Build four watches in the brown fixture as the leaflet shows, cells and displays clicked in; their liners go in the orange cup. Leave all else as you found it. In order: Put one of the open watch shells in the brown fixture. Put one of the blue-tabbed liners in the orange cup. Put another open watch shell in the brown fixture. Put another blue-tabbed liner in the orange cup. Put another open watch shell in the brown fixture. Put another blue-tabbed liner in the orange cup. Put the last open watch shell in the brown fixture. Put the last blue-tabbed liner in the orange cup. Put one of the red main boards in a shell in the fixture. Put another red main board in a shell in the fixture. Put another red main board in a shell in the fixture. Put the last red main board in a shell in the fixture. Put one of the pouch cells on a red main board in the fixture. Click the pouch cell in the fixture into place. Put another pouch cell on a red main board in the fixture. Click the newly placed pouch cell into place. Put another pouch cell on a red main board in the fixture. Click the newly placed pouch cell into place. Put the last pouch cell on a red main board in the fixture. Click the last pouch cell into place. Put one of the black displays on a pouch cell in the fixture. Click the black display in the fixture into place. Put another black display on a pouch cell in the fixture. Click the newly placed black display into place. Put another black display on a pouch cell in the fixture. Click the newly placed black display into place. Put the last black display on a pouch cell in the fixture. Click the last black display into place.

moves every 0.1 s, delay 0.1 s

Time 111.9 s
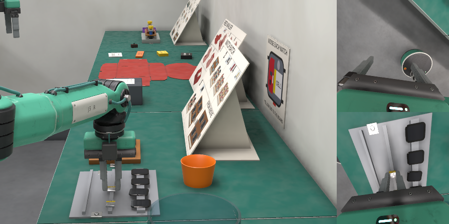C518 R470635519500600499600500509018e430569436 L356580733500600500547500412110e267548714

R501486514
R502485532
R504489548
R506493557e546506545
R506496559500501500500
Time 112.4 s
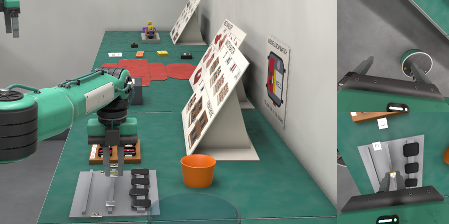C518 R471630534500600499600500509018e445572449 L355580733500600500547500412110e267548714

R505497559
R505498558
R505498554
R504500548e524503546
R503503534e516500534
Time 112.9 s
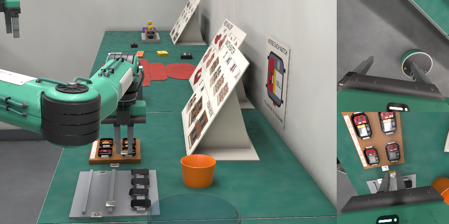C518 R474629565500600499600500508018e463575476 L356580734500600500547500412110e267548714

R501504519e508502518
R500502507501501500500
R500501501
hold
hold
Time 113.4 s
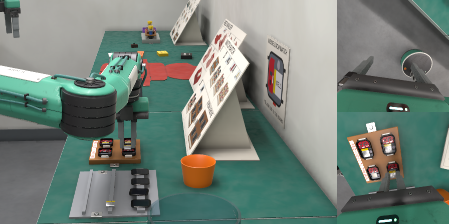C518 R475631573500600499600500507018e465575481 L355580733500600500547500412110e267549714

R500502499
R500504498
R500505498
R500504498
R499502498500499500500
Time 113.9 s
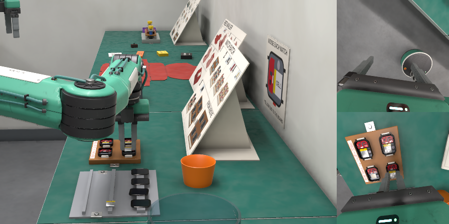C518 R475632573500600500600500507018e464576481 L356580734500600500547500412110e267548714

R499500499500499500510
R499500499500500500509
hold
hold
R500499499
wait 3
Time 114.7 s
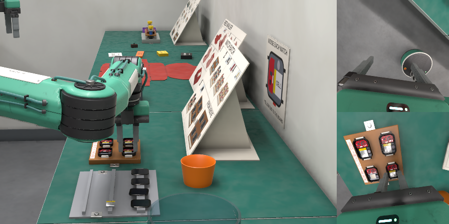C518 R475633573500600499600500508027e464576480 L356580734500600500547500412110e267548714

R499499499500500500473
hold
hold
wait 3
R500501499
R500505499
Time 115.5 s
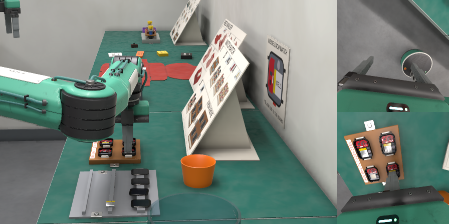C518 R475633573500600499600500508000e464576480 L356580734500600500547500412110e267548714

R500508499
R500509499
R500510499
hold
hold
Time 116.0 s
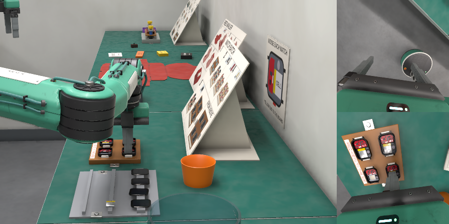C518 R475635573500600500600500508000e464577481 L355580734500600500547499412110e267548714

R500499498
R499491496
R499487482
R497488465
R496493449
R496497442501500500527
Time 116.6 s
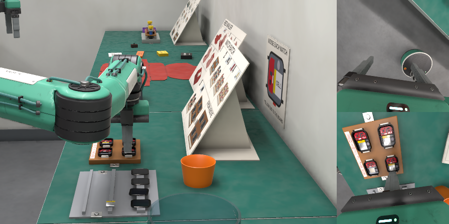C518 R475631563500600499600500508000e459575468 L356580734500600500547499412110e267549714

R497500439e465491447
R497500439e463489452
R496500439499501500500
R496500440
R496500440
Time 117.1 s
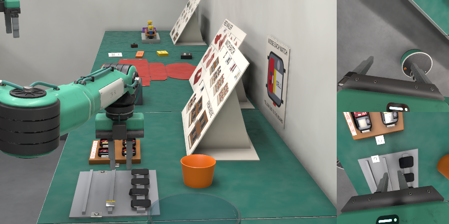C518 R474631534500600500600500507027e443571447 L355580733500600500547500412110e267548714

R497500441500500500500
R497501444
R497502450
R498504465
R498505479
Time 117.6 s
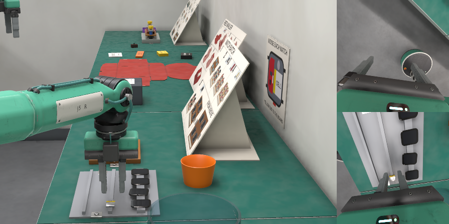C518 R472631502500600500600500507027e417566427 L355580733500600500547500412110e267548714

R499503491
R500501497
hold
hold
R498501502
R497504504
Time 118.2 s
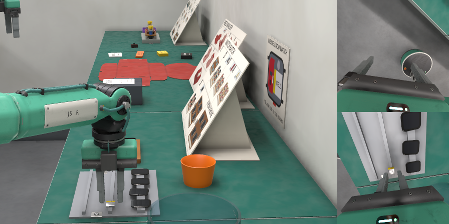C518 R472633499500600499600500507027e415565427 L356580733500600500547500412110e267548714

R498506504501499500500
R499505503
R499503501
hold
hold
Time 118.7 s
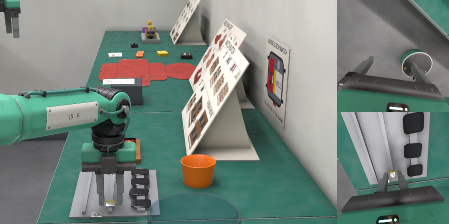C518 R472635500500600500600500508027e416565427 L356580733500600500547500412110e267548714

R499499500500500500488
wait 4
R499500499500500500495
hold
hold
R498492506
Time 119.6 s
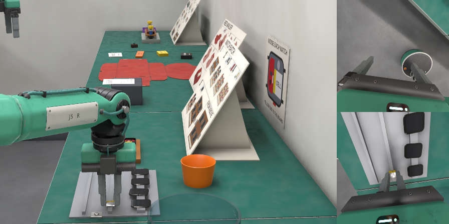C518 R471635500500600500600500508018e416565427 L356580733500600500547500412110e267548714

R497486516
R494486535
R491491551500501500500
R490494560
R490497561e549509536
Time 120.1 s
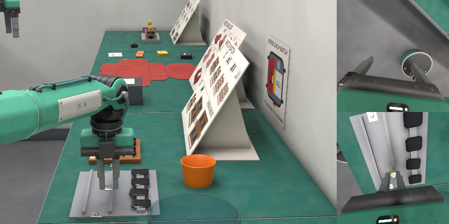C518 R469630517500600500600500507018e431569436 L355580733500600500547500412110e267548714

R489498561500500500500
R489497561500501500500
R489498561
R490498561
R490499557
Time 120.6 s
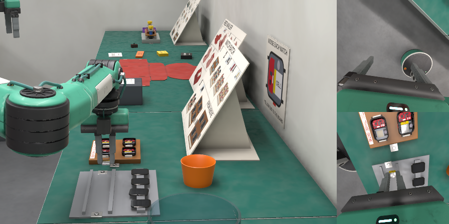C518 R463630550500600499600500506018e455574461 L356580733500600500547500412110e267548714

R491500551e529503552
R493503536e519502538
R496504521
R498503508
hold
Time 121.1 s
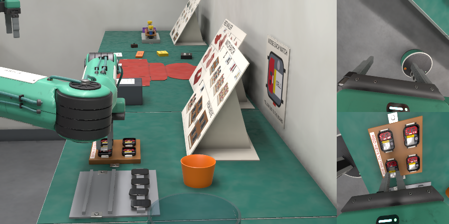C518 R460631571500600500600500506018e463576478 L356580734500600500547500412110e267548714

hold
hold
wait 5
R500502498
R499504498499500500500
R499504499
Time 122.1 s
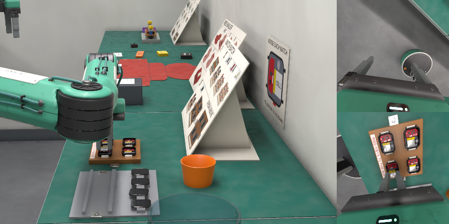C518 R460632571500600500600500506018e463576478 L355580734500600500547500412110e267548714

R499503500
hold
R500500499500499500510
R500499499501499500509
hold
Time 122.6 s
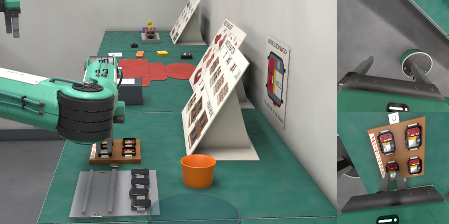C518 R460633571500600499600500506028e463577478 L356580734500600500547500412110e267548714

hold
hold
hold
R500500499500500500473
hold
hold
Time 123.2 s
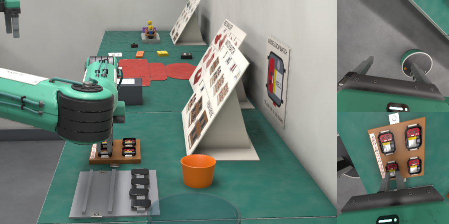C518 R460633571500600500600500507000e463577478 L356580734500600500547500412110e267548714

R499499499
R499501499
R499504499
R500508499
R500509500
R500510499
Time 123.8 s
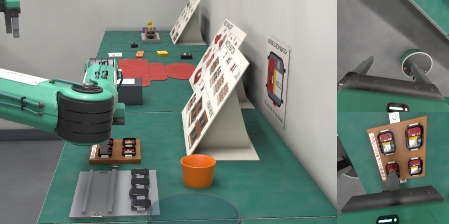C518 R460634571500600500600500507000e463577478 L355580734500600500547500412110e267548714

hold
hold
hold
hold
R500500500
R501491498500499500500
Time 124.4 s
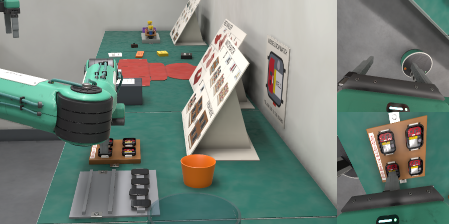C518 R460634571500600499600500507000e463578478 L355580734500600500547500412110e267548714

R507487492500488499500
R513488483500475499500
R518494477500464500500
R521497474500457500540e489494477
R523499473500453500540e489492479
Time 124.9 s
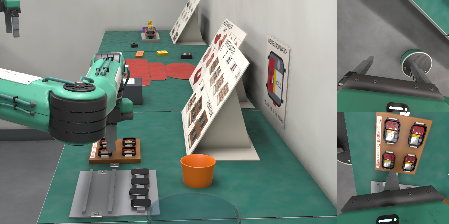C518 R466630564500600499589500545000e461575473 L355580734500600500547500412110e267548714

R523499474500452500533
R523500474500452500500
R523500474500453500500
R522501474500455500500
R520502476501460499500
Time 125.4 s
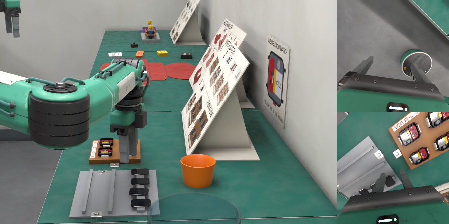C518 R480631549500600499516501599043e454573460 L356580733500600500547500412110e267548714

R515505481501474499500
R510508487500488500500
R505506493
hold
hold
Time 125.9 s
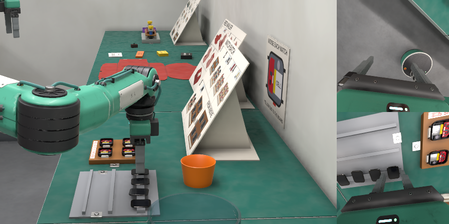C518 R485633543499600499491501600043e452573457 L356580733500600500547500412110e267548714

R499499500
hold
hold
hold
R499499500
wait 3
R500503500500501499500e501498501
R500506500e501499501
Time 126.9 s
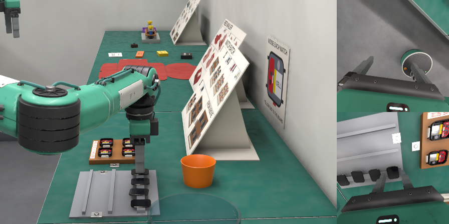C518 R485633544500600499492501600043e452573457 L356580733500600500547500412110e267548714

R500507499500501500500e501500501
R500506499
R500503499
hold
R499500499
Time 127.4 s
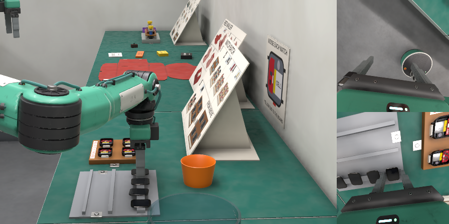C518 R485636544500600499493501600043e452573457 L356580733500600500547500412110e267548714

R499500499500500500488
hold
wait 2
R499500500501500500495
hold
hold
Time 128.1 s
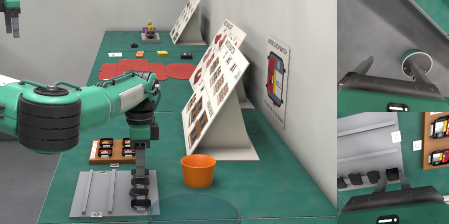C518 R485636544500600499493501600035e452573457 L356580733500600500547500412110e267548714

R498493503500506500500
R497486509500513500500
R495483522500524500500
R493486533500535500500
R491492540500542500500
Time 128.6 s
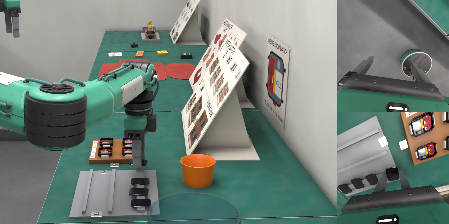C518 R483631552500600499526500596035e456573464 L355580733500600500547500412110e267548714

R491496542500543500500
R491498542500543500500e519502537
R491498542500543500500e518502540
R490498543500544500500e516503539
R490499542501543500500e514505541
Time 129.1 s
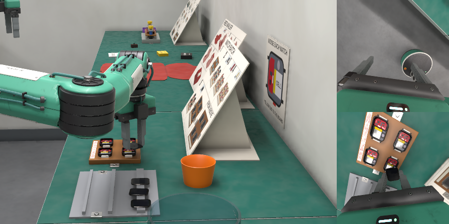C518 R478630575500600499587500549035e466575484 L356580734500600500547500412110e267548714

R491499540501538500500e512502540
R492501537501531500500e509505537
R494503527500518500500e506505529
R496504516500507500500
R498503506
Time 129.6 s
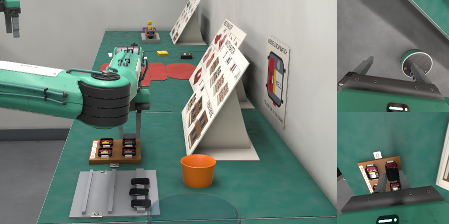C518 R475631592500600499600500506035e470576498 L356580734500600500547500412110e267548714

R499500501
hold
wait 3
R500499498
hold
R500499498
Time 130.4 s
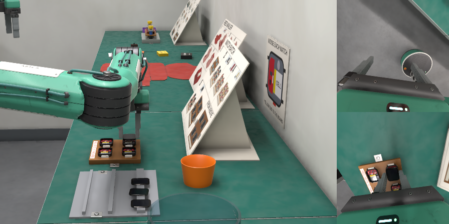C518 R474631593500600499600500506035e470577500 L355580734500600500547500412110e267548714

hold
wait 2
R499502499
R499505499
R499506499
R500505499
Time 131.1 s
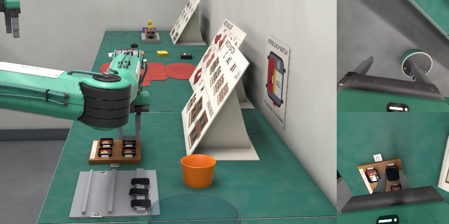C518 R474633593500600499600500506035e470578500 L356580734500600500547500412110e267548714

hold
R499500499500500500510
R499500499500500500509
hold
hold
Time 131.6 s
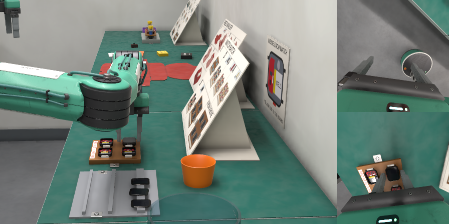C518 R474634593500600499600500506044e470578500 L356580734500600500547500412110e267548714

R500499498
R500496498
R500494499
R500495499
hold
hold
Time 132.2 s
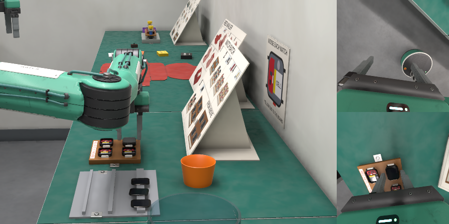C518 R474632593500600499600500506044e470577500 L355580734500600500547500412110e267548714

R499499499
R499499499501500500470
hold
hold
hold
hold
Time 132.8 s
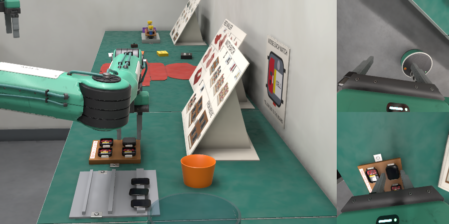C518 R474632592500600500600500506036e470577500 L356580734500600500547500412110e267548714

hold
hold
R500503499
R500506500
R500509500
R499512499
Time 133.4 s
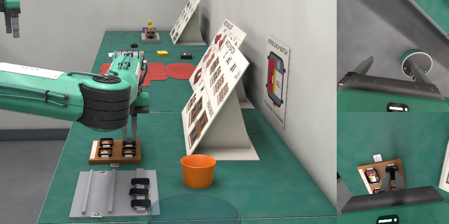C518 R474633593500600500600500506014e470578500 L355580734500600500547500412110e267548714

R499513499
hold
R500513499
hold
R500510499
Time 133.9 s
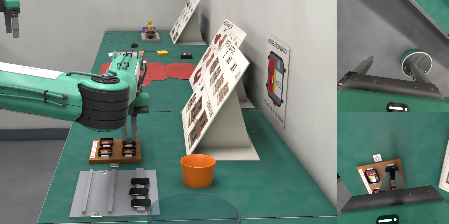C518 R474633593500600500600500506014e470578500 L355580733500600500547499412110e267548714

R500501499
R500491496500498500500
R503489480500488499500
R505491461500476499530e493490465
R508496445500464500500
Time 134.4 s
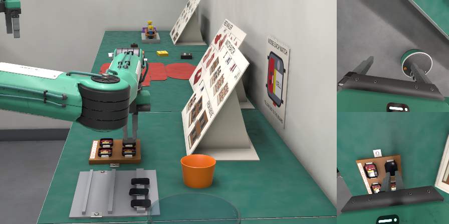C518 R476631588501600499598500518014e469577497 L356580734500600499547499412110e267548714

R510499438500455500500
R510500436500451500500
R510500436500449500500
R510500437500449500500e471491449
R511500436500450500500
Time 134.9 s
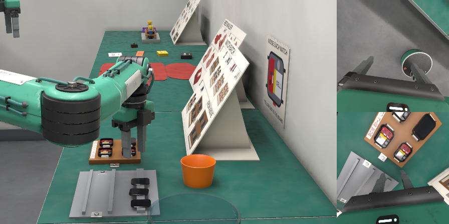C518 R481630555500600500552500585044e459574468 L356580734500600500547499412110e267548714

R510501440500456500500
R508503445500464500500
R506506460500478500500
R504508477
R502506490
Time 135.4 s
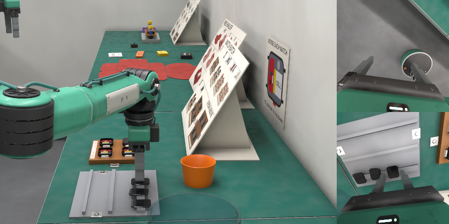C518 R486633528500600500493500600044e442571446 L355580733500600500547500412110e267548714

R500501496499500499500
R499499499
hold
hold
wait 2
R499499500
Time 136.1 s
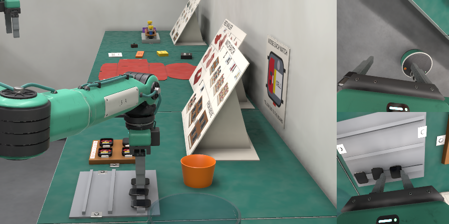C518 R486633527500600499493501600044e442571446 L356580733500600500547500412110e267548714

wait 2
R500500500
hold
R499500501
R499501502
R499503504
R499505505
R498506504
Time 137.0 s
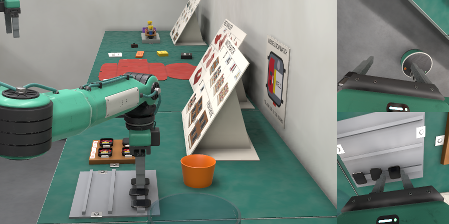C518 R486634528500600499493501600044e443571447 L356580733500600500547500412110e267548714

R499505502
R499503501
hold
hold
R499501500501500501487
